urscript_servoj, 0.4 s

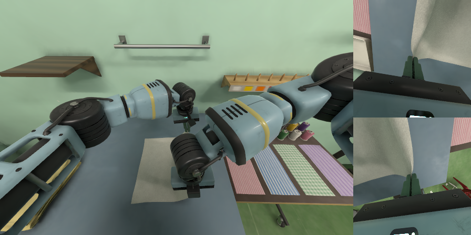R joints 130 13 -113 125 -83 73 106, 310 -57 95, -5 -15 -99, 2 -99 15, 2. L joints 111 0 -94 60 -89 77 60, 578 -53 91, 3 -14 -99, -1 99 -14, 2. Torso joints 420. Base. Head 0 43. Camera 190 0 533, 73 0 -68, 0 -100 0
servoj([2.2644, 0.2318, -1.9718, 2.1808, -1.4532, 1.2807, 1.8487]) # right
rq_move(251) # right
servoj([1.9371, 0.0076, -1.6336, 1.0458, -1.5587, 1.3439, 1.0499]) # left
rq_move(249) # left
set_torso([0.420])
set_base([0.000, 0.000, 0.0000])
set_head([0.0011, 0.7509])

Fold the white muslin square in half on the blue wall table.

servoj([2.2652, 0.2316, -1.9706, 2.1806, -1.4530, 1.2813, 1.8494]) # right
rq_move(255) # right
servoj([1.9393, 0.0086, -1.6325, 1.0471, -1.5587, 1.3442, 1.0497]) # left
rq_move(244) # left
set_base([0.000, 0.000, 0.0001])
